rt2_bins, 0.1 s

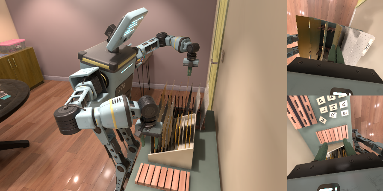R 419 -416 1075, 0 1 -100, -99 -10 -1, 50. L 461 384 1093, -6 0 -100, 99 10 -6, 2. Base. Camera 647 -994 1686, -34 80 -49, 93 36 -5

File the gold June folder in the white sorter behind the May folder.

0 128 128 128 128 128 128 139 128 126 146 130 128 128 255 128 128 128
